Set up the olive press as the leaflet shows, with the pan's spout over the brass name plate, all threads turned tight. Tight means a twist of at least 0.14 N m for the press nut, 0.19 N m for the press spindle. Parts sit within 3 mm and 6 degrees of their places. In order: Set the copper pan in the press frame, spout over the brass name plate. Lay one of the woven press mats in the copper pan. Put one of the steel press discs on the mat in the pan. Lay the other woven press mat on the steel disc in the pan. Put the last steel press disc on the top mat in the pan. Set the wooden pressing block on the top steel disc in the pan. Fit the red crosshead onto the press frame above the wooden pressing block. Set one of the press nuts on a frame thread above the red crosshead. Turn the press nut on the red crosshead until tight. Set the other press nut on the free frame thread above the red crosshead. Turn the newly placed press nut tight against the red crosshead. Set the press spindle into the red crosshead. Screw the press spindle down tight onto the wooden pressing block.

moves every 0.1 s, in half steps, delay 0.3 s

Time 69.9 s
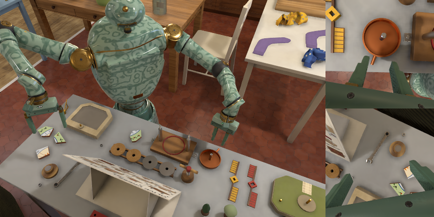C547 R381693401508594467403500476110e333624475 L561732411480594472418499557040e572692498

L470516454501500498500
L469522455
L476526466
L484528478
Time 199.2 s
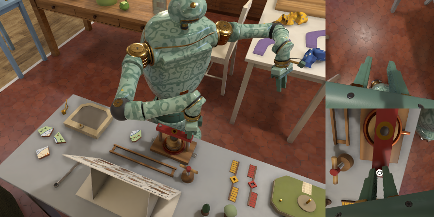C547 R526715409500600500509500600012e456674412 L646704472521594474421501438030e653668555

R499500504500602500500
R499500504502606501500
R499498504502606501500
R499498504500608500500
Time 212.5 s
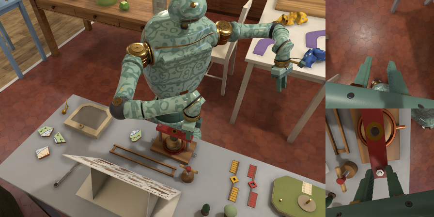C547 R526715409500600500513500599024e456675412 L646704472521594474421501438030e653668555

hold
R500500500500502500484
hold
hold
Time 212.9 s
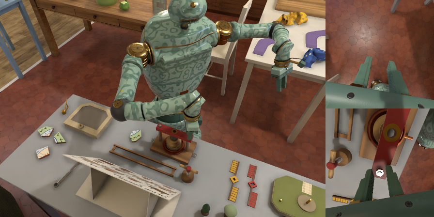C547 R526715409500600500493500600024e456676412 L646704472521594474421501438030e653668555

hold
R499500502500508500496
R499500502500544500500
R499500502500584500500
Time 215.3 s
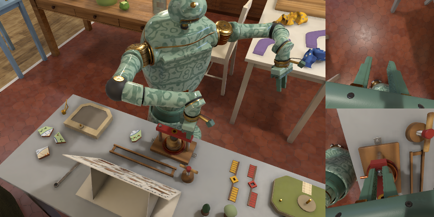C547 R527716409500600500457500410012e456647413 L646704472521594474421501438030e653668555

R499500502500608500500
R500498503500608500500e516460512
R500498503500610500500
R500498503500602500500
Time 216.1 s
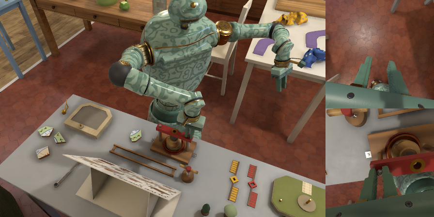C547 R527716410500600500409500541012e460633417 L646704472521594474421501438030e653668555

R500498503500498500512
hold
hold
hold
R500500500500476500500
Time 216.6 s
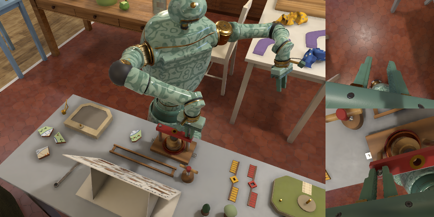C547 R527716410500600500411500545021e461632418 L646704472521594474421501438030e653668555

R499500502500434500500
R499500502500402500500
R498500499500392500500
R498500499500392500500
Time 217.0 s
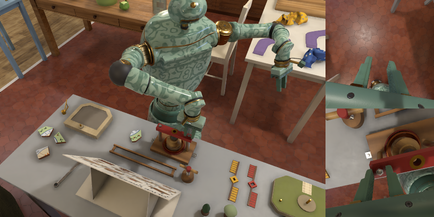C547 R527716410500600500408500539024e461633418 L646704472521594473421501438030e653668555

R500500500500392500500
R499500502500392500500
R499498502500392500500
R499500502500392503500
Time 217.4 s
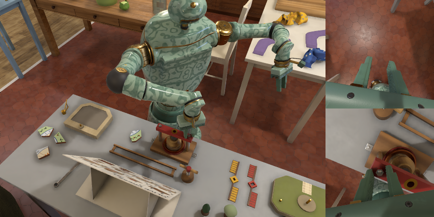C547 R526716410500600500406500465024e457640415 L646704472521594474421500438030e653668555

R500500500499392502500
R500500500500392500500
R499500502500392500500
R499500502500392500500
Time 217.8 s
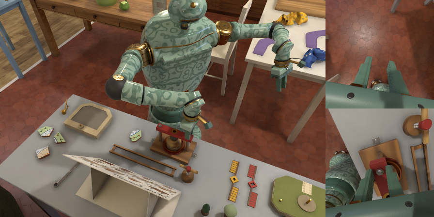C547 R526716410500600500460500408024e456647413 L646704472521594473421501438030e653668555

R499500502500392500500
R500500500500392500500
R500500500500392500500
R500500500500392500500
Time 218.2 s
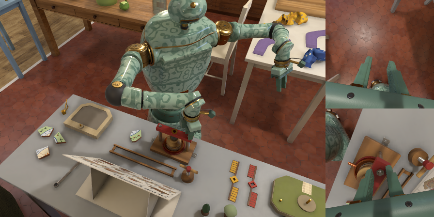C547 R526716410500600500539500408024e454654412 L646704472521594473421501438030e653668555

R499498502500390500500
R499498502500390500500
R499500502500392500500
R502500501500392500500
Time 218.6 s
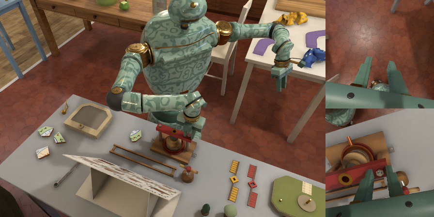C547 R526716409500600501596500473024e454662412 L646704472521594474421500438030e653668555

R502500501500392500500
R499500502500392500500
R499500502500392500500
R500498500500392500500
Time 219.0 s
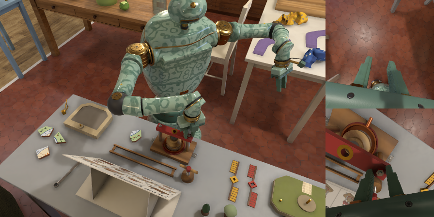C547 R526716409500600501586500551024e455668412 L646704472521594474421501438030e653668555

R500498500501392498500
R499500502501416498500
R499500502500458500500
hold
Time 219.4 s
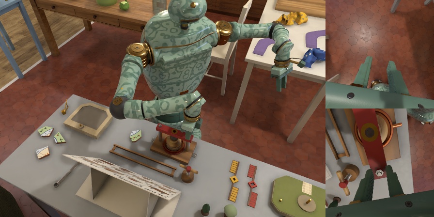C547 R526716409500600500523500597024e456674412 L646704472521594474421500438030e653668555

hold
hold
R500500500498500499484
hold
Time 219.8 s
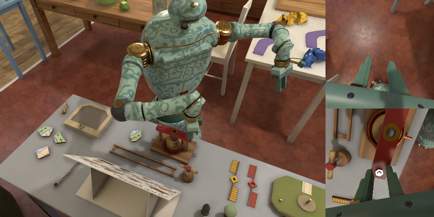C547 R526716409500600500494499600024e456676412 L646704472521594474421501438030e653668555

R499498502500500500500
hold
R499498502500524500500
R499498502500566500496
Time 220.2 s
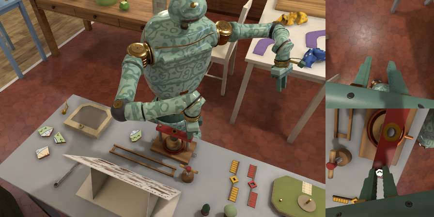C547 R526716409500600500494500600012e456676412 L646704472521594474421501438030e653668555

R499500502500596500500
R499500502500606500500
R499500502500608500500
R499500502500608500500
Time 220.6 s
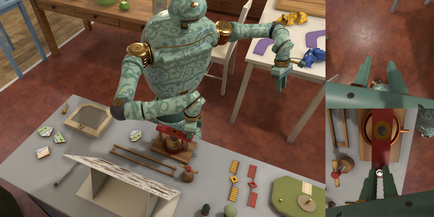C547 R526716409500600500525500597012e456674412 L646704472521594473421501438030e653668555

R499500502500608500500
R499500502500606500500
R499500502500606500500
R499500502500606500500
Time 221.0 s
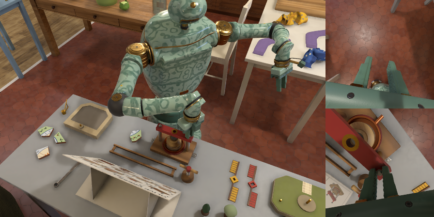C547 R526716409501600500591499541012e454666412 L646704472521594474421501438030e653668555

R499500502500608500500
R499500502500608500500
R499500502500606500500
R499500502500606500500
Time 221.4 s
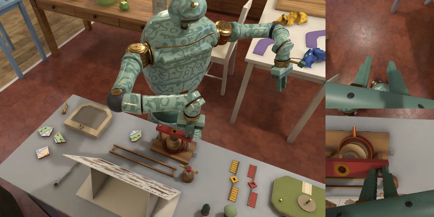C547 R526716409501600500596499474012e454661412 L646704472521594474421501438030e653668555

R499500502500606500500
R499500502501606498500
R499500502501606498500
R499500502500606500500
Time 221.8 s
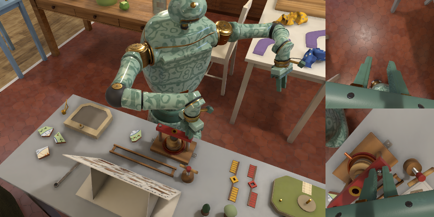C547 R526716409500600499540499408012e455654412 L646704472521594474421501438030e653668555

R500500500500608500500
R500500500500608500500
R500500500501606498500
R500500500501606498500
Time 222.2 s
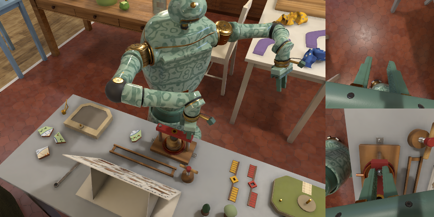C547 R526716410500600500463500407012e455648413 L646704472521594473421501438030e653668555

R500498500500606500500
R500498500500606500500e514462511
R500498500498608499500
R500498500498608499500
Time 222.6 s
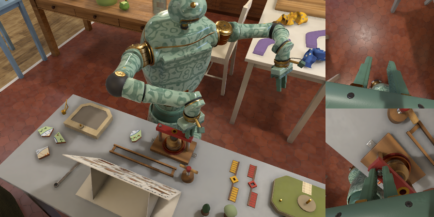C547 R526716410500600500412500452012e457643414 L646704472521594473421501438030e653668555

R500498500498606499500
R500498500498606499500
R500498500500586497500
R499498502501544498500
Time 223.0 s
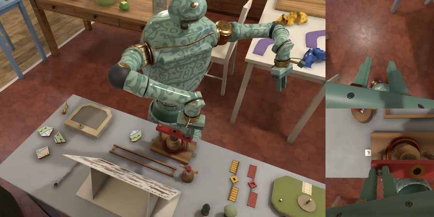C547 R527716410500600500407500538012e460634417 L646704472521594474421501438030e653668555

hold
hold
hold
R500498500500502500510
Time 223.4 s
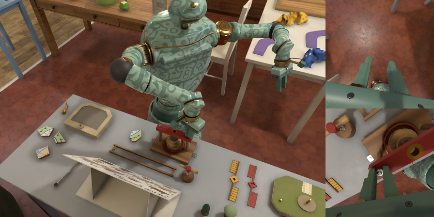C547 R527716410501600500428500570013e462630419 L646704472521594474421501438030e653668555

hold
hold
hold
hold
hold
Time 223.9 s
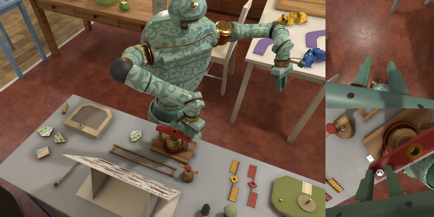C547 R527716410501600500429500570023e462630419 L646704472521594473421501438030e653668555

R497478498500498500525
R493460492500490500500
R486468479500460500500
R478488463499428502500e464542485
R478504450499410502500e466560479
R482514448500406500500
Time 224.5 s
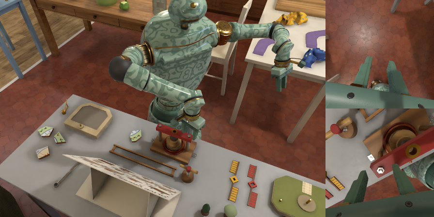C547 R526711408501600500424500565048e459629419 L646704472521594473421500438030e653668555

R492522445500406500500
R501526443499406502500
R507532442499404502500
R510534442499406502500
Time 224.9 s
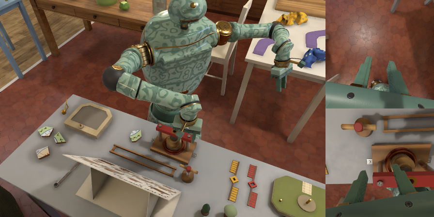C547 R522712399501600500401501514048e454639416 L646704472521594474421501438030e653668555

R507532445500410500500
R507528449500416500500
R504522460498434499500
R504514472497456500500
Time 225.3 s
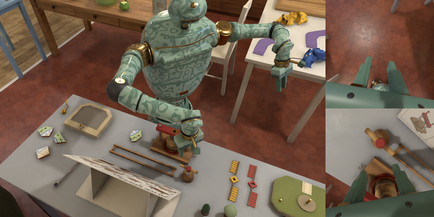C547 R523719385500600501420500440048e458653412 L646704472521594474421501438030e653668555

R503506487497478500500
hold
hold
hold
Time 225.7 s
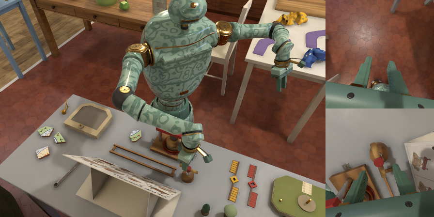C547 R524723377500600501452501412048e461659411 L646704472521594474421501438030e653668555

R504512501498498499500
R507528501
R506534502
R502532501
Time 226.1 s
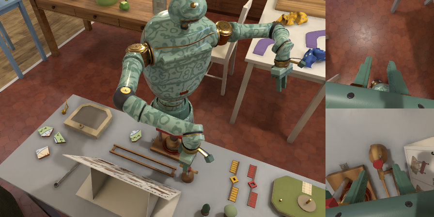C547 R524724377500600500453500412048e461659411 L646704472521594473421501438030e653668555

R502528501
R500526500
R500514500
hold
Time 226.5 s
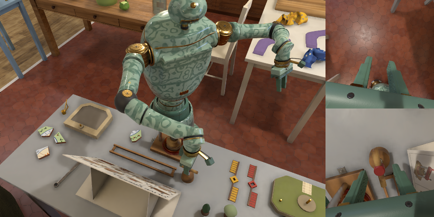C547 R525730377500600500454500411048e462662411 L646704472521594474421501438030e653668555

R499498502500498500500
hold
hold
R500500500500500500460
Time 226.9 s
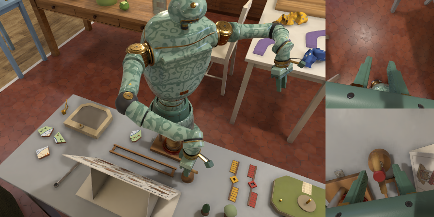C547 R525734377500600500454500411048e463664411 L646704472521594474421501438030e653668555

R500500500500500500460
R500498503500500500470
hold
R499494502
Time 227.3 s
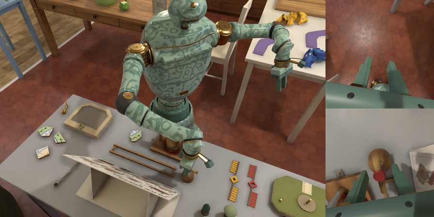C547 R525734377500600500454500411021e463664411 L646704472521594474421501438030e653668555

R500476500
R500452500
R498426506e492454504
R495412514500496500500
